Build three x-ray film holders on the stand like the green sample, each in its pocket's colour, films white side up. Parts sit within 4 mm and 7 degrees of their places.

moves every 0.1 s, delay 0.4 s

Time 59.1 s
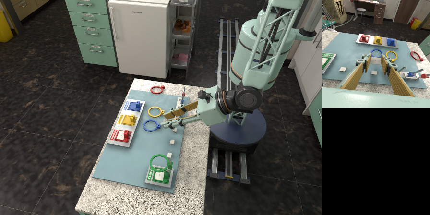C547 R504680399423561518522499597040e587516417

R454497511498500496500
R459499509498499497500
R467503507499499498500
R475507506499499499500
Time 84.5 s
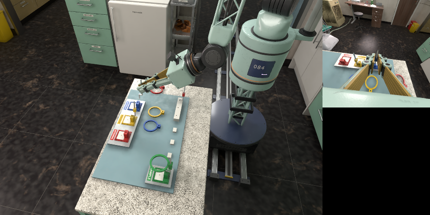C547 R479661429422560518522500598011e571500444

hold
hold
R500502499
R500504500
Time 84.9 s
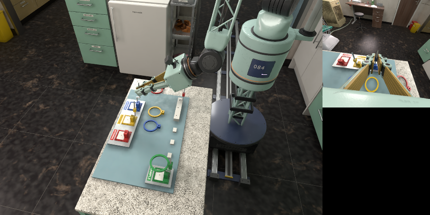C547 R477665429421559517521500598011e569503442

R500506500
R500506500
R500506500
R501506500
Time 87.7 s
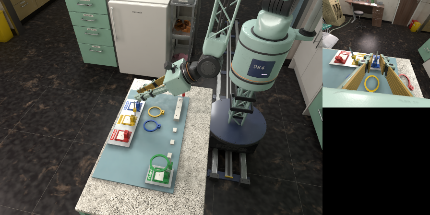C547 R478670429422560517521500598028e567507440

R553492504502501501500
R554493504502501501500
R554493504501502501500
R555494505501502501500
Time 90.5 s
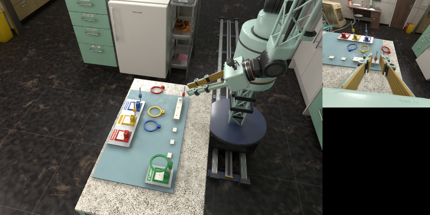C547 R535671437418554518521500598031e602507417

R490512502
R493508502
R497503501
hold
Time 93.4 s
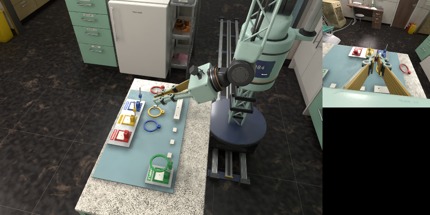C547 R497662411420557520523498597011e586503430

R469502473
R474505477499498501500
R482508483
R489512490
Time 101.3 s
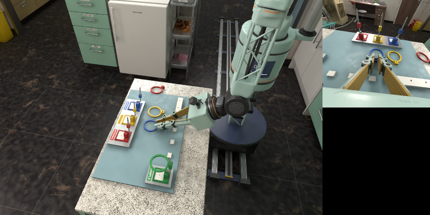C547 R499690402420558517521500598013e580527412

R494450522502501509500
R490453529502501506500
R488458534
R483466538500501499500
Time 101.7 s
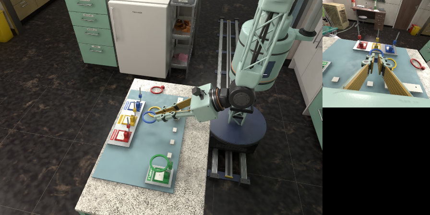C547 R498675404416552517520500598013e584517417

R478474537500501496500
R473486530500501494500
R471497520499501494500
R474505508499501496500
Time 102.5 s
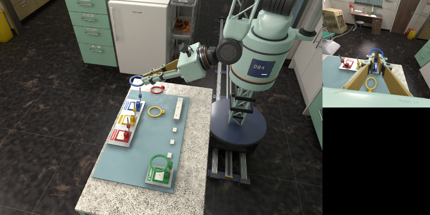C547 R484648428417552518521500598013e580493445

hold
hold
R499502499
R499505499
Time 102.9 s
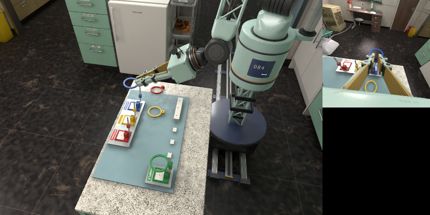C547 R479652429418554518522499598013e575496446

R500506499
R500506500
R500506500
R500506500
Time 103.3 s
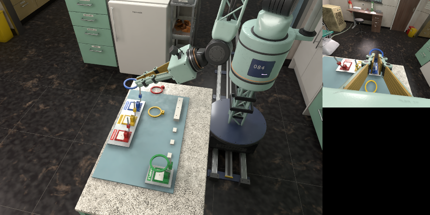C547 R479652428418554518521500598013e575496445

hold
hold
hold
R499509501
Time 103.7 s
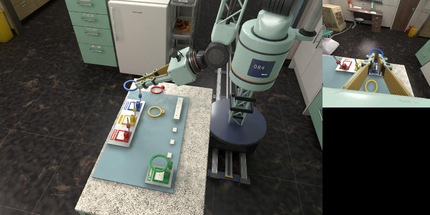C547 R479655428418554518521500598013e574498444

R499518501
R498521500
R500518500
R500513500
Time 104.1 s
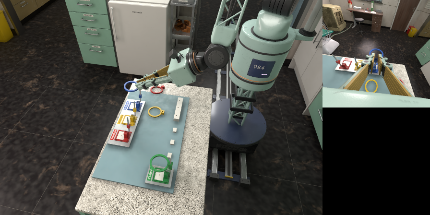C547 R479656428418554518521500598013e574498443

R500508500
R500503500
R500501500500499500517
hold
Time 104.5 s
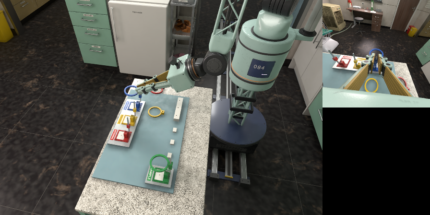C547 R478663428418554518521499598013e570505439

hold
hold
hold
hold
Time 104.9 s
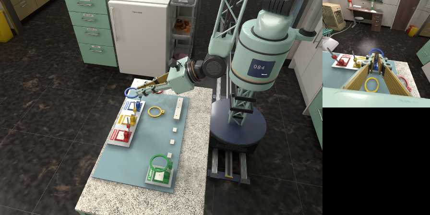C547 R478665428418554518521500598013e569506438

hold
hold
R508492498
R519485496
R532486493500501499500
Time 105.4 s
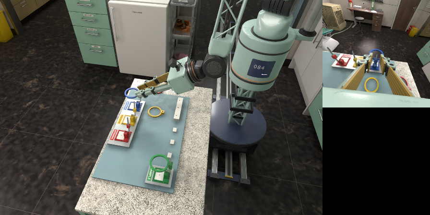C547 R478665428418554518521500598030e569506438

R538495492500501498503
R542509490500500498500
R543519491500500498500
R535527492500501498500
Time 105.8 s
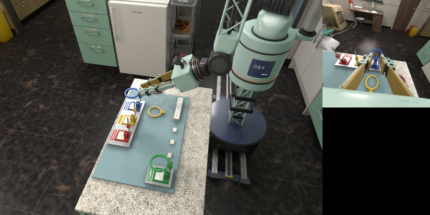C547 R482662428418554517520500598030e572503439

R525528494
R514527497500501498500
R506524499
R501516500
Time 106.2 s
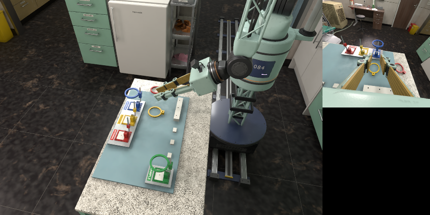C547 R501666423419556517520500598033e583502432

R499509500
R499504500
hold
hold
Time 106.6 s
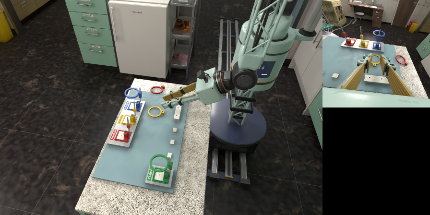C547 R506676422420557518521500598033e584511423

hold
R499505501
R497511501
R495518501
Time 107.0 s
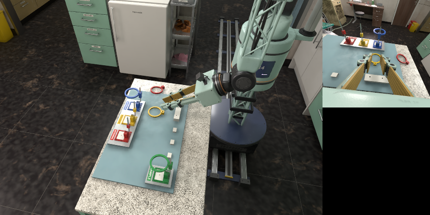C547 R506678422420557518521500598033e583513422

R495521501
R496521501
R496517501
R497511501
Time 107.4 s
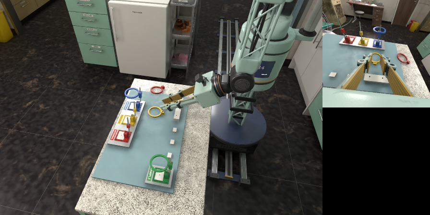C547 R505681422420558518521500598033e582514421

R498507501
R500503500
hold
hold
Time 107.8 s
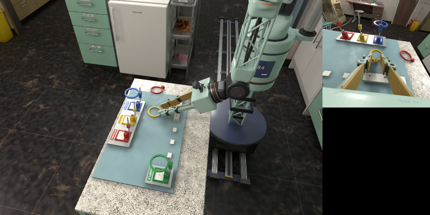C547 R503689422420557518522500598033e577522417

R500500500500500500467
hold
hold
hold
hold
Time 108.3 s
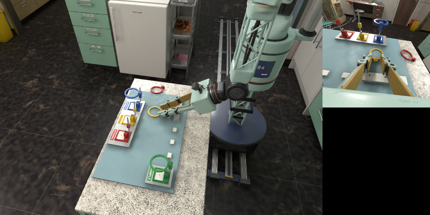C547 R503690422420557518521500598033e576524417

hold
hold
hold
hold
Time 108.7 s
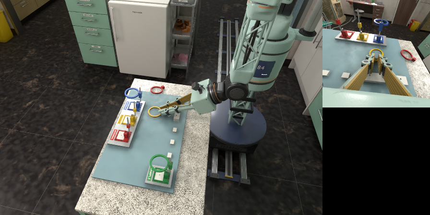C547 R503690423420557518521500598014e576524417

hold
R499487500500500501500
R499474499500500503500
R498459496501500506500
R494452492502500509500
R489449487503501509500
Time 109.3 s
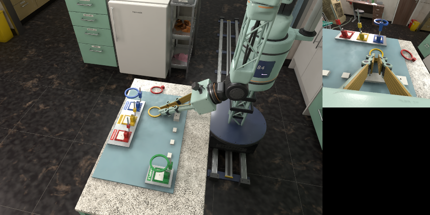C547 R503690423420557518521500598013e576524417

R485450481502501509500
R481454476
R476458473
R470465473499500499500
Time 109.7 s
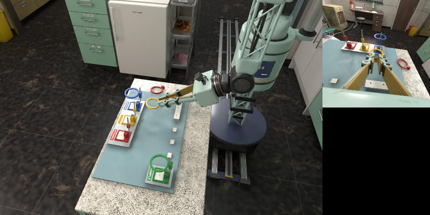C547 R501672420416550518521500598013e582514421

R465474475499499496500
R464485484498498495500
R465496494498498496500
R472505503498498497500
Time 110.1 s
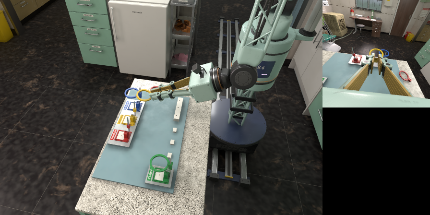C547 R492653410413546520523499597013e586505427

R481510507498498498500
R491510506
R498508503
R501505500
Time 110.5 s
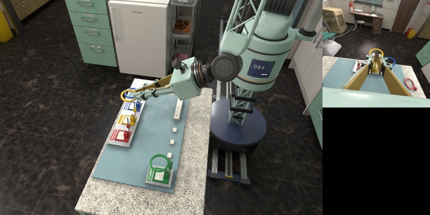C547 R478648405417552520523499597013e582501435

hold
hold
R500500500500500499500
hold
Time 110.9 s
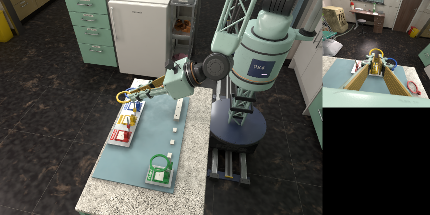C547 R474652407417554518521500598013e577502437

hold
R500502500
R500504500
R500505500
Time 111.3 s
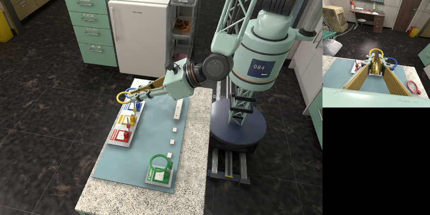C547 R474652407418554518521500598013e577502436

R500506500
R500506500
R499505500
R500503501
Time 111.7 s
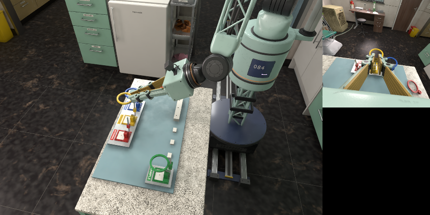C547 R474653407418554518521500598013e577503436

hold
hold
hold
R499509500
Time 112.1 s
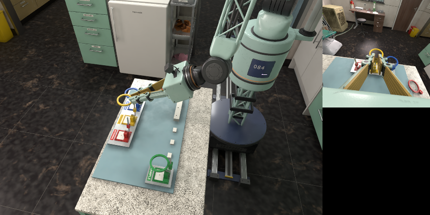C547 R474655407418554518521500598013e576504435

R499518500
R499522500
R500517500
R500512500
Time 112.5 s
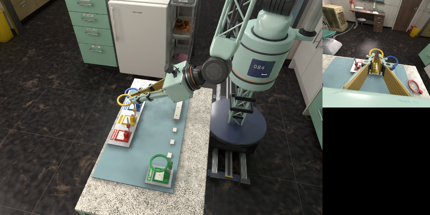C547 R474656407418554518521500598013e576504435

R499508500
hold
R500500500500500500517
hold
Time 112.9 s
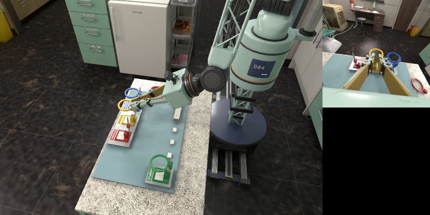C547 R474664407418554518521500598013e573510431

hold
hold
hold
hold
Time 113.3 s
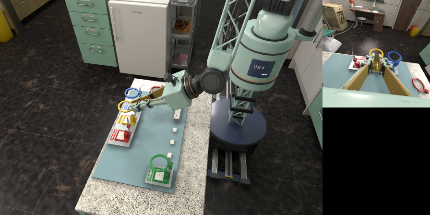C547 R474665407418554518522500598013e572512430

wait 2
R508493499
R516487497
R523485495
R524490495
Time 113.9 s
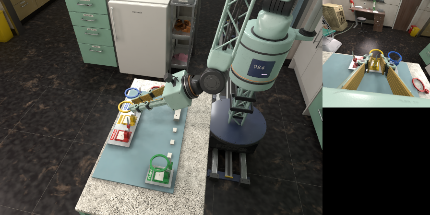C547 R474665407418554518522500598030e572512430

R522494496
R519496496
R513499497
R507500498
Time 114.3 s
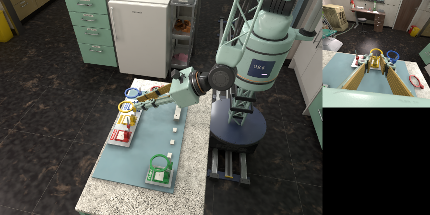C547 R481661406418554517521500598030e577508431

R503500499
hold
hold
B499500500
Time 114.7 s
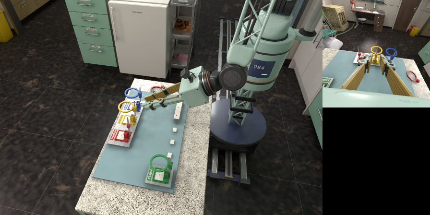C547 R488659404418554518521500598030e583505429

B493500500
B481500500
B467500500
B456500500
B448499501
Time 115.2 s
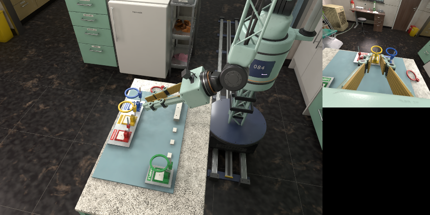C547 R488659404418554518521500598030e583505429

B442499501
B440500500
R501500500 B443500500
B450500501
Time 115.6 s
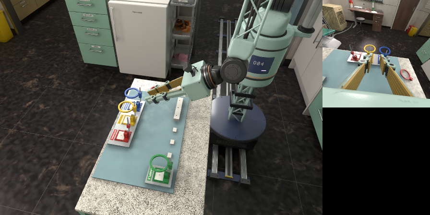C547 R490659413418554519522500598030e586505441

B459500501
B470500500
B482500500
hold
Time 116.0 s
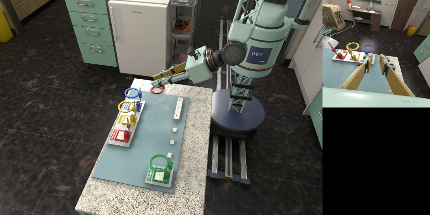C547 R496659440418554518521500598030e591505465

hold
hold
hold
hold
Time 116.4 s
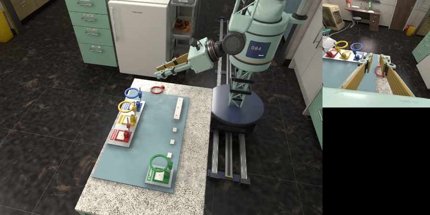C547 R500659454418554517521500598030e594505479

hold
R501502505500497500503
R503504510499493501500
R505506515498489501500
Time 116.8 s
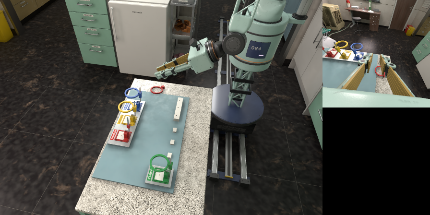C547 R500659453418554518521500598030e594505478

R506508517498486500500
R506510518498485500500
R505510517498484500500
R505510515498484500500
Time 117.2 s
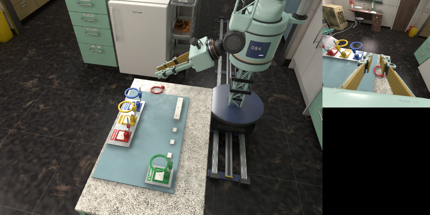C547 R500660456416553512515501599033e594505479

R505511515498484500500
R505513515498483499500
R504514515497483499500
R503514515497483499500
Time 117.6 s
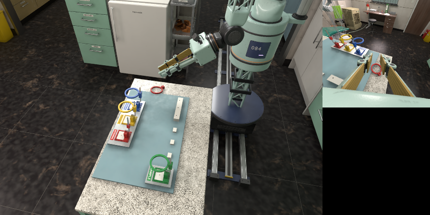C547 R503664463416553491492504600033e588503485

R503515512497484499500
R501515510498486500500
R501515507498488500500
R498514504498490500500
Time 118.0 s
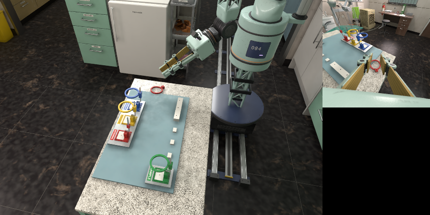C547 R505669469420553473472506596033e574506493

R497513502499493499500
R497510500499496500500
R498507499
hold
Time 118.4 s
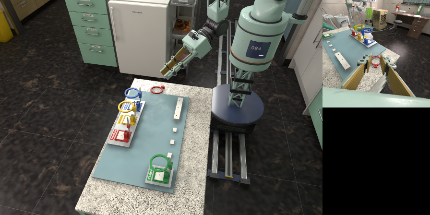C547 R507676473428552455452509587033e559514502

hold
hold
hold
hold
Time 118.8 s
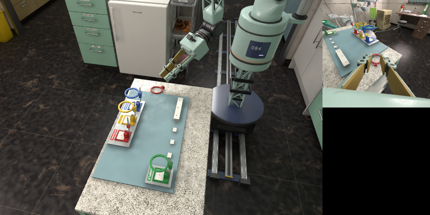C547 R506680473430552451448510585033e551519504

hold
hold
R500500499
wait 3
R499505499
R497511499
